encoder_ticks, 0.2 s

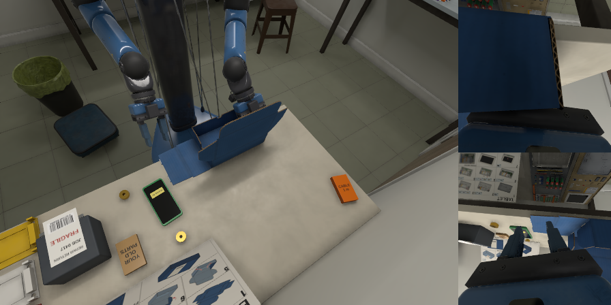R joints -6 -37 125 -14 -51 0, 345 -231 855, 63 -13 -77, -10 96 -24, 47. L joints -32 -14 104 -33 -58 37, 459 98 828, 69 11 -71, 1 99 16, 19. Torso joints 720. Base. Camera 773 -260 1453, -40 30 -87, 51 86 6
1982,1629,3473,1888,1468,2048,47,1683,1893,3228,1678,1384,2473,19,720,0,0,2048

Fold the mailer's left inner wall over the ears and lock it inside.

1979,1593,3381,1740,1610,2326,62,1675,1895,3193,1639,1409,2514,17,719,0,0,2048
